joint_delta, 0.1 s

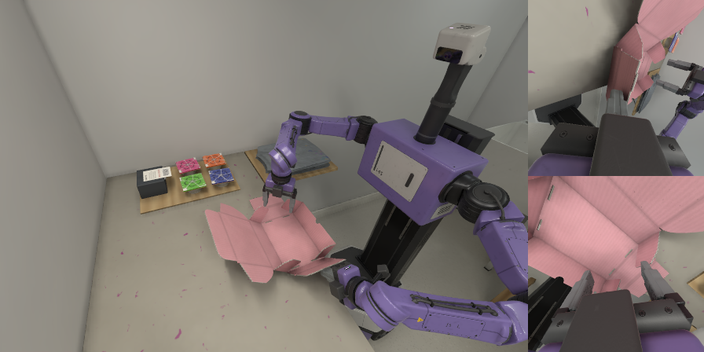R joints 95 30 92 86 -47 -116 46, 546 -103 936, 0 0 -100, 75 -66 0, 87. L joints 66 62 112 95 -31 -79 45, 525 180 915, 1 -79 -61, 1 -61 79, 0. Torso joints 675. Base. Camera 864 459 1562, -33 -72 -61, -92 39 3

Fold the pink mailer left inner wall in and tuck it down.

R444520575490485434164507 L498500499500498502498500 T502
